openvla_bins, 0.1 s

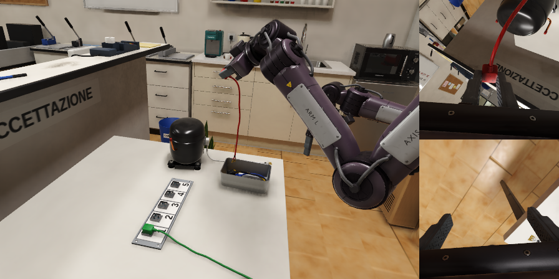R 395 34 982, -4 90 43, -88 17 -45, 110. L 49 -201 797, -51 14 85, -53 73 -44, 21. Camera 537, 5 -90 -43

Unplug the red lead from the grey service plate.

128 128 128 128 128 128 255 124 136 129 124 128 127 0
